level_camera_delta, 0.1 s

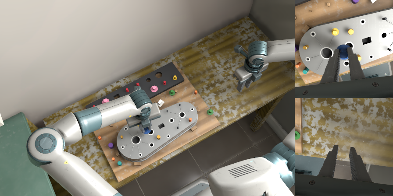R 332 1178 625, 0 100 0, 88 0 48, 28. L -95 1180 446, 1 100 1, 95 -1 33, 19. Base. Camera 1292, -7 89 44, 100 8 0

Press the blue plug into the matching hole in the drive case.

R500500500500500500500 L459502476499485501481 B500500500
